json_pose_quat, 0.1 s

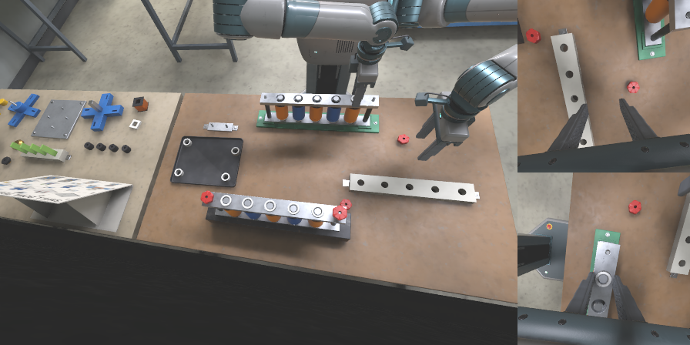R 394 86 154, 0 0 -100, 100 2 0, 38. L 550 281 136, 0 -1 -100, -100 -1 0, 64. Base. Camera 964 -33 844, -36 -21 -91, -17 97 -16
{"right": {"position": [0.394, 0.086, 0.154], "rotation": [0.001, 0.700, 0.714, 0.001], "gripper": 0.038}, "left": {"position": [0.550, 0.281, 0.136], "rotation": [0.004, 0.710, -0.704, 0.002], "gripper": 0.064}, "base": [0.000, 0.000, 0.000]}

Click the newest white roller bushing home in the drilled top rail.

{"right": {"position": [0.395, 0.086, 0.167], "rotation": [0.000, 0.700, 0.714, 0.001]}, "base": [0.000, 0.000, 0.001]}
